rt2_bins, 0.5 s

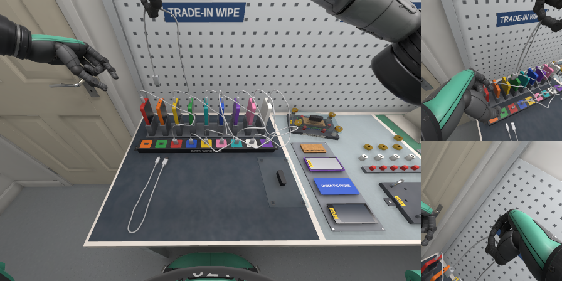R 561 139 434, 49 30 -82, 70 42 58, 0, tips 18 38 107, 19 51 108, 7 45 63, -10 43 56, -22 42 51. L 499 266 302, -4 -58 -81, -100 6 0, 26, tips 15 -19 124, 15 -75 125, 7 -44 74, -10 -40 66, -21 -39 60. Base. Head 0 43. Camera 117 0 491, 67 0 -74, 0 -100 0

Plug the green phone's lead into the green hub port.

0 128 128 128 128 128 128 255 128 128 128 128 128 128 128 128 128 128 128 128 128 128 128 144 102 126 130 125 130 186 128 128 128 128 128 128 128 128 128 128 128 128 128 128 128 128 128 128 128 128
